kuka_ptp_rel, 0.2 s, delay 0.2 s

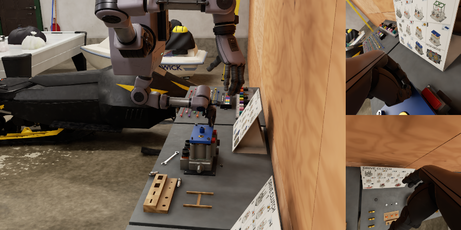R joints 1 118 97 -71 82 -137, 377 -456 1452, -40 23 -89, 71 -54 -46, 96, tips 15 -12 123, 26 105 124, 5 106 125, -16 106 122, -40 102 103. L joints -23 1 111 -35 -82 81, 278 375 990, -1 -1 -100, -21 -98 1, 6, tips 15 -35 124, 21 -58 125, 5 -54 124, -11 -40 64, -27 -38 57. Torso joints 698. Base. Camera 432 -1629 1753, -17 93 -33, 99 17 -2

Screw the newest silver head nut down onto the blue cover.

R: PTP_REL {A1 -0.04, A2 0.05, A3 -0.04, A4 0.04, A5 -0.05, A6 -0.03}
L: PTP_REL {A1 -5.36, A2 9.56, A3 2.36, A4 14.07, A5 12.52, A6 -17.54}
L: GRIP(0.0)
L: SET_ring({ring_x 0.0, ring_y 0.0, ring_z -1.3})
L: SET_little({little_x -0.1, little_y 0.0, little_z -1.6})
